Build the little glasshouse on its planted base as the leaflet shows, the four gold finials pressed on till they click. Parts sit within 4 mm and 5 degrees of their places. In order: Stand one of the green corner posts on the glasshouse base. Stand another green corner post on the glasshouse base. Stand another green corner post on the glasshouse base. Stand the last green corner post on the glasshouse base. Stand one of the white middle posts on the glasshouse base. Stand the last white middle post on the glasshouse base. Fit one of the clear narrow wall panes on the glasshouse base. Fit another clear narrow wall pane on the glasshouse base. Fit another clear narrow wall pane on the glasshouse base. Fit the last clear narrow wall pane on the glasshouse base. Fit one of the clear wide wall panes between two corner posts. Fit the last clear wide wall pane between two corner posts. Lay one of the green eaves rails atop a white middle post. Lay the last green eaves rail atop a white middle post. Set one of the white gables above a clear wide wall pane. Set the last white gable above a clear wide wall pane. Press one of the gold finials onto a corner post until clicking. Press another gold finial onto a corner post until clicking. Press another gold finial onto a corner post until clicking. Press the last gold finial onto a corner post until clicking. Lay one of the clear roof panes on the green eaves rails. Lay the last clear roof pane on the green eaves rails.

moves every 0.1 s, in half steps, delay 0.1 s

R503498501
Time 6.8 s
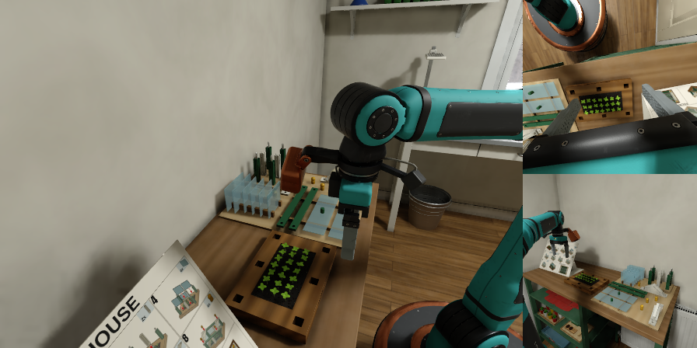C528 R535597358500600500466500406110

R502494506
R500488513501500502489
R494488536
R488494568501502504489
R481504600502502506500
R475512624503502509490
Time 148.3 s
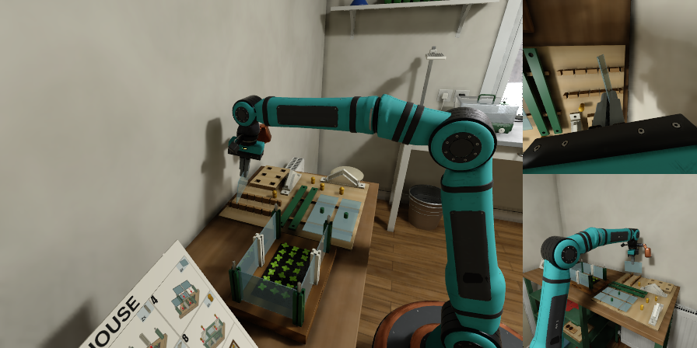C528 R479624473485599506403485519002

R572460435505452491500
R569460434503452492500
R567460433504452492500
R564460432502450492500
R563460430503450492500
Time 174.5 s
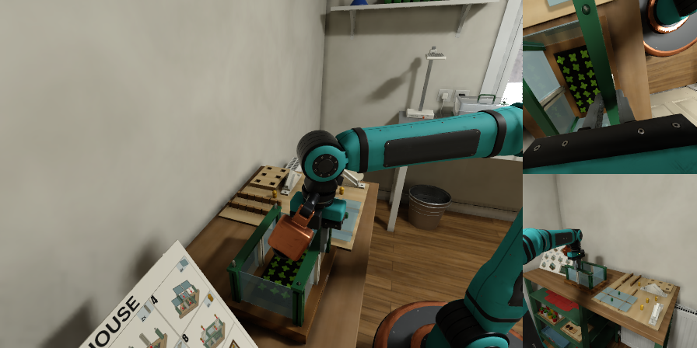C528 R524624380501600500590499457023

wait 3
R502498499
hold
hold
R503498501500500500513
hold
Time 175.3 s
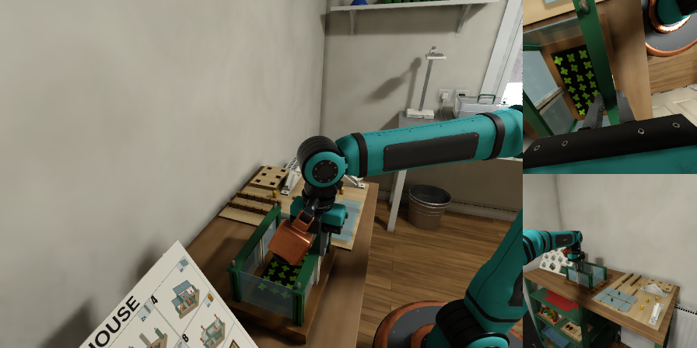C528 R524627380500600500590499457023

hold
hold
R502492499
R502480499
R504456505
R507430514500504500500
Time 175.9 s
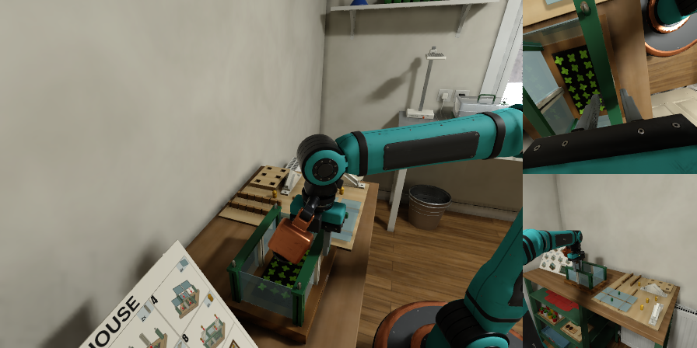C528 R524625380501600500590499457036

R517422541501514502503
R531438574500526500500
R544464605500536500500
R550490623500542500500
R551506631502544499503
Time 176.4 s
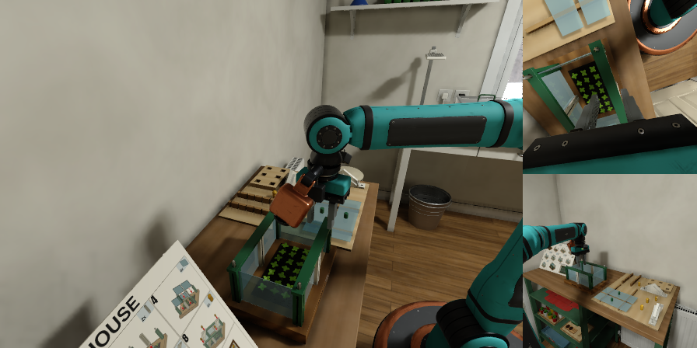C528 R529614392500600499583499444039

R554514634503546500500
R555514633503546500500
R555514635503546500500
R555516634503546500503
R553516634503546500500
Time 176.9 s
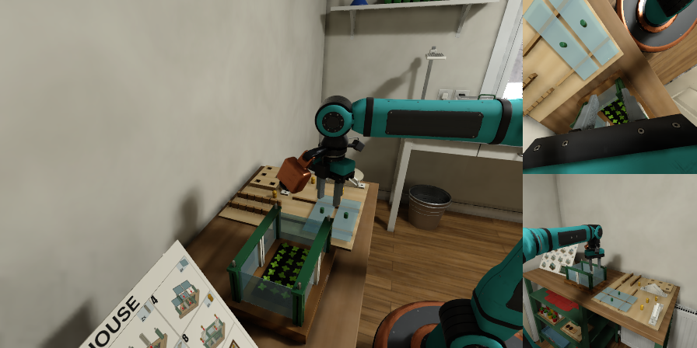C528 R539616419500600499561499421045

R554516633503546500500
R554514633503546499500
R555516634501546498500
R555516635501546498500
R554516634502546501503
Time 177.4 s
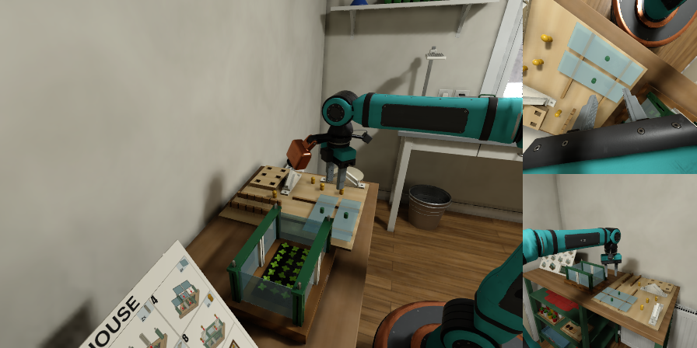C528 R550619446500600499533499405045

R555514634502546501500
R554514634502546500500
R554516635502546498500
R553516634502546498500
R553516634502546498500
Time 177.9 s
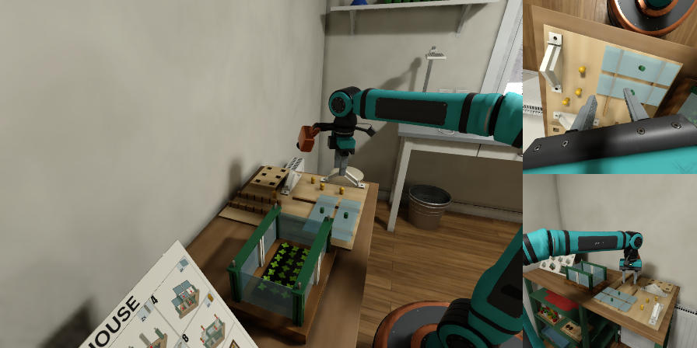C528 R560623473499600499501499400048

R554514635502544500500
R555516633502546500500
R550524624502542500500
R545538607502536498500
R532548580501526498500
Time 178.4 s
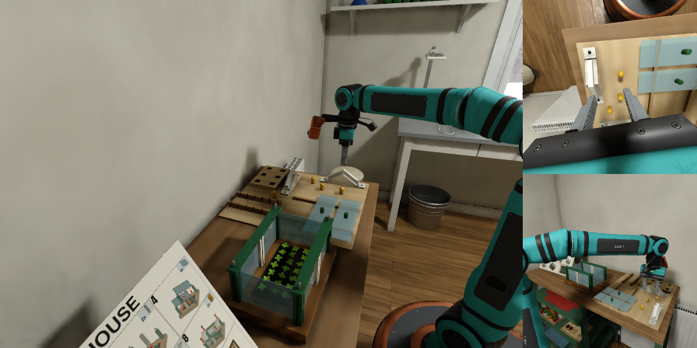C528 R571626500499600499470499405048

R519548548502516499500
R510536520502508499500
R503520503
hold
hold
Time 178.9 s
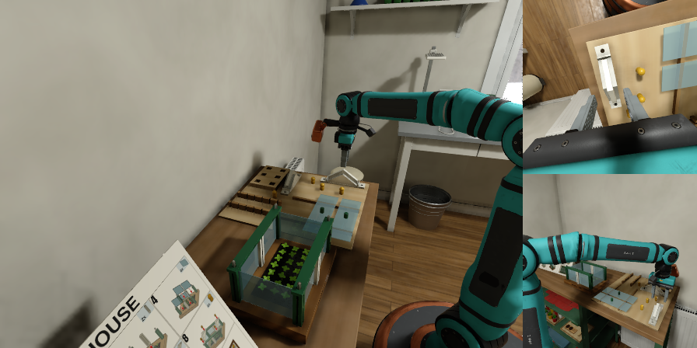C528 R574634508500600500460500408048

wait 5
R500496496
hold
hold
R501506497
R501518497
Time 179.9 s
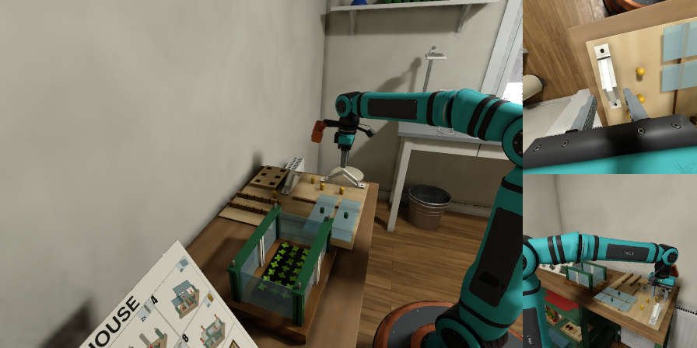C528 R574634508500600500461500408048

R501540497
R501554497
R501558497
R501552497
R501538497
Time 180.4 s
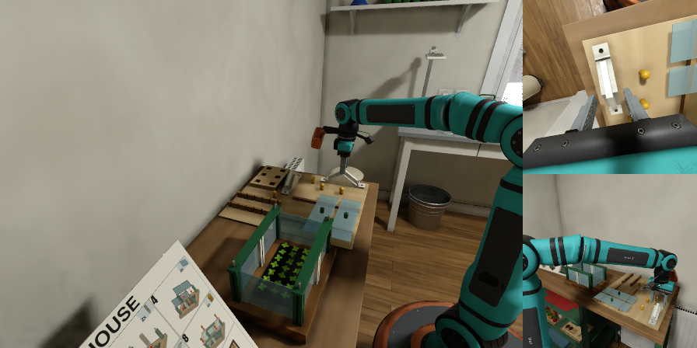C528 R574642508500600500461500408048

R501526497
R501514497
hold
hold
R501498497500500500460
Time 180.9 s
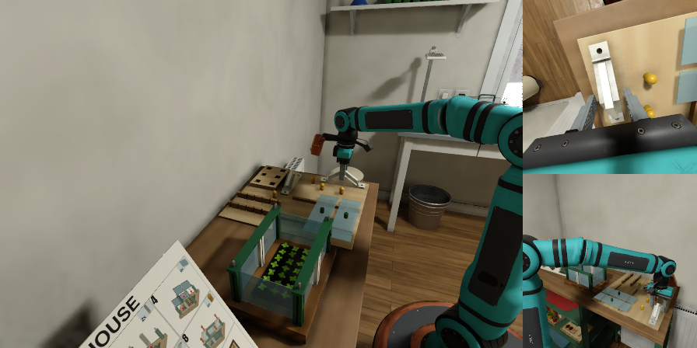C528 R574648508500600500461500408048

R501496497500500500460
R501496497500500500464
hold
hold
R501484497
R500468496
